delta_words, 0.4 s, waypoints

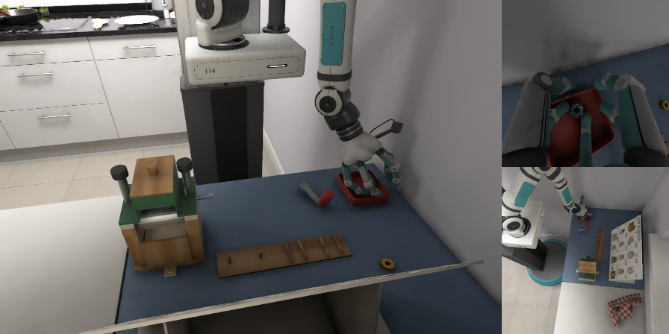R 321 501 592, 51 79 -32, -78 27 -57, 54, tips 0 -39 146, 36 -12 147, 19 27 145, -19 28 145, -35 -12 146. Base. Camera 534, -1 60 80, 100 1 0

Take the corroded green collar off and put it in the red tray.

R left 5 up 30 near 9 tipaway 0 open 16t500500500i501500500m505506502r490508503l497500501 B500500500
